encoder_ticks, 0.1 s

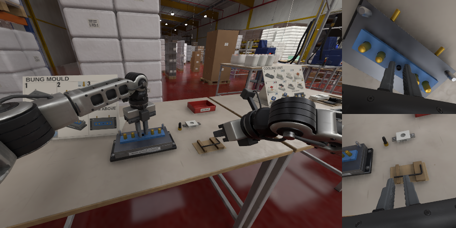R joints 71 67 -59 133 -123 72 50, 465 -205 971, 72 20 -67, 27 -96 0, 18. L joints 94 10 -86 54 -89 96 78, 566 71 918, 0 0 -100, 56 -83 0, 17. Torso joints 317. Base. Head -5 27. Camera 131 -8 1220, 89 -8 -45, -9 -100 0
2855,2811,1374,3563,654,2870,2616,18,3121,2164,1070,2660,1031,3142,2934,17,317,0,0,2048,1991,2352

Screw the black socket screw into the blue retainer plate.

2855,2811,1374,3563,654,2870,2616,18,3122,2164,1068,2661,1031,3142,3275,17,317,0,0,2048,1990,2353
